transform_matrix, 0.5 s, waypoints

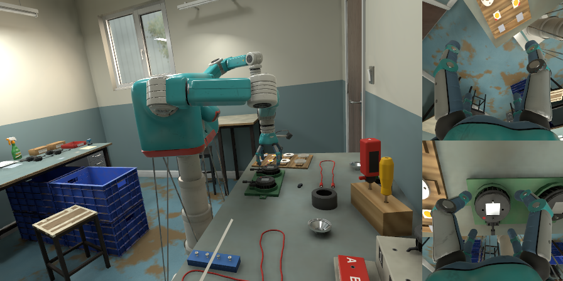R 355 47 78, 0 -2 -100, -82 -57 2, 92, tips 0 -53 124, 55 0 124, 0 53 123, -54 0 123. L 314 395 319, -1 0 -100, 0 -100 0, 126, tips 0 73 123, 73 0 123, 0 -73 123, -73 0 123. Base. Camera 365 -1066 453, -22 95 -23, 97 20 -13
right matrix: 0.572 -0.820 -0.005 0.355 -0.820 -0.572 -0.022 0.047 0.015 0.016 -1.000 0.078; gripper: 0.092; thumb: 0.000 -0.053 0.124; index: 0.055 0.000 0.124; middle: 0.000 0.053 0.123; ring: -0.054 0.000 0.123
left matrix: 1.000 0.000 -0.006 0.314 0.000 -1.000 0.000 0.395 -0.006 0.000 -1.000 0.319; gripper: 0.126; thumb: 0.000 0.073 0.123; index: 0.073 0.000 0.123; middle: 0.000 -0.073 0.123; ring: -0.073 0.000 0.123
base: 0.000 0.000 0.000

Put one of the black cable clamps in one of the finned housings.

right gripper: 0.126; thumb: 0.000 -0.073 0.123; index: 0.094 0.000 0.111; middle: 0.000 0.073 0.123; ring: -0.096 0.000 0.109
left matrix: 1.000 0.000 -0.001 0.314 0.000 -1.000 0.001 0.395 -0.001 -0.001 -1.000 0.319
